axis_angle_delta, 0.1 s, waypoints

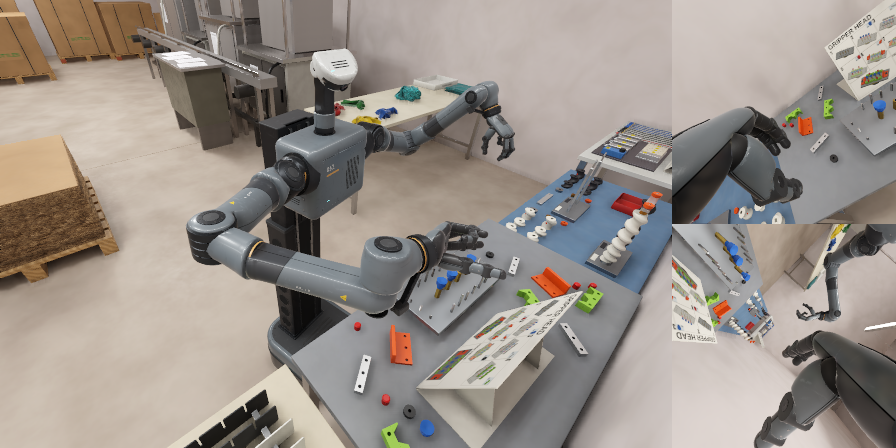R 623 -212 507, 86 50 -4, -50 85 -18, 96, tips 17 -13 122, 29 106 123, 6 107 125, -13 40 67. L 452 499 407, 0 0 -100, -98 18 0, 44, tips 17 -17 124, 26 -77 125, 6 -77 125, -13 -40 67. Base. Camera 662 -725 898, -48 63 -61, 78 62 2

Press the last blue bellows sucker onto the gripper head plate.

right position: -3.4 1.1 -9.0; rotation: -0.72 -0.10 0.69 33.6; thumb: 0.0 0.0 0.0; index: 0.0 0.0 0.0; middle: 0.0 0.0 0.0; ring: 0.0 0.0 0.1
left position: 0.0 0.0 0.0; rotation: 0.99 -0.13 0.03 0.1; gripper: 4.5; thumb: 0.0 0.1 0.0; index: 0.0 -0.1 0.0; middle: 0.0 -0.1 -0.1; ring: 0.0 0.0 0.0
base: 0.0 0.0 0.0
